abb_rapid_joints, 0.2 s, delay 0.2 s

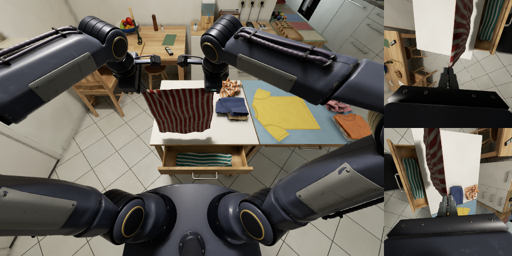R joints -24 14 18 92 -38 71 -42, 452 -61 1229, 42 0 -91, 91 0 42, 2. L joints -17 2 6 97 -30 66 -63, 453 183 1228, 42 0 -91, -91 0 -42, 2. Torso joints 571. Base. Head 0 56. Camera 43 0 1572, 56 0 -83, 0 -100 0
T_ROB_R: MoveAbsJ [-24.1,14.1,17.9,92.4,-37.5,70.7,-41.7], vmax, fine, tool0;
T_ROB_R: g_MoveTo 1.8;
T_ROB_L: MoveAbsJ [-16.7,2.5,6.3,97.5,-30.0,65.9,-62.6], vmax, fine, tool0;
T_ROB_L: g_MoveTo 1.8;
Set_torso [570.5];
Set_base [0.0,0.0,0.0];
Set_head [-0.1,56.1];

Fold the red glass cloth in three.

T_ROB_R: MoveAbsJ [-24.1,14.0,17.9,92.4,-37.6,70.6,-41.7], vmax, fine, tool0;
T_ROB_R: g_MoveTo 0.0;
T_ROB_L: MoveAbsJ [-16.7,2.4,6.3,97.5,-30.1,65.8,-62.6], vmax, fine, tool0;
T_ROB_L: g_MoveTo 0.0;
Set_base [0.0,0.1,0.0];
